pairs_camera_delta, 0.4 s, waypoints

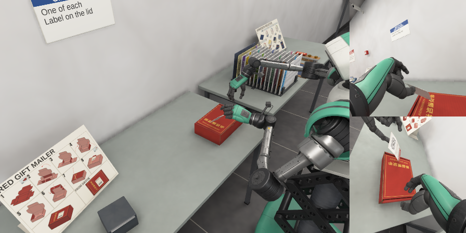R 365 -108 1413, 11 80 59, -95 26 -17, 34, tips 15 22 124, 24 71 126, 6 71 125, -10 41 66, -22 39 60. L 262 -24 1234, -57 7 82, 70 56 44, 26, tips 15 -18 124, 15 -75 125, 6 -44 74, -10 -41 66, -21 -39 59. Base. Camera 930, -6 -81 -59

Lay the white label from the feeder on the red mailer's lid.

R: position x=-43 y=+5 z=+12 rotation rx=+0.2 ry=+0.0 rz=+0.4 grip=-21 thumb thumb_x=+0 thumb_y=+14 thumb_z=+0 index index_x=+0 index_y=-9 index_z=+0 middle middle_x=+0 middle_y=-8 middle_z=+0 ring ring_x=+0 ring_y=-1 ring_z=+0 little little_x=+0 little_y=+0 little_z=+0 | L: position x=-2 y=-30 z=+46 rotation rx=+5.9 ry=+1.2 rz=-2.3 grip=-1 thumb thumb_x=+1 thumb_y=+0 thumb_z=+1 index index_x=+0 index_y=+1 index_z=+0 middle middle_x=+0 middle_y=+0 middle_z=+0 ring ring_x=+0 ring_y=+0 ring_z=+0 little little_x=-1 little_y=+0 little_z=+0 | base forward=+0 left=+0 turn_left=-0.1
